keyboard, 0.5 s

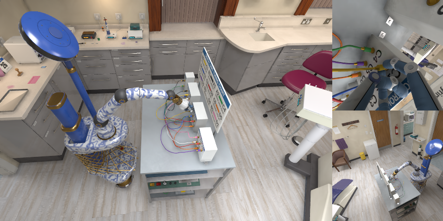R 219 954 833, 71 70 6, 70 -71 7, 22, tips 0 28 102, 10 -9 140, -11 -9 141. Base. Camera 1968, 1 75 66, 100 -2 0

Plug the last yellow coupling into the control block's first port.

> a13 f2 s1 x2
